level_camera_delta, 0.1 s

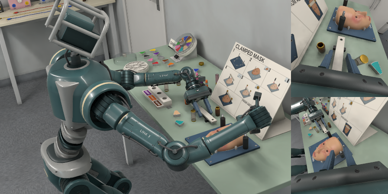R 296 879 1352, -1 61 79, 100 -1 2, 31. L 167 1000 1658, 29 63 -72, -93 0 -37, 42. Base. Camera 1024, -5 47 88, 99 11 0

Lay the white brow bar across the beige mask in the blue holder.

R500500500 L500500500500499500460 B500500500
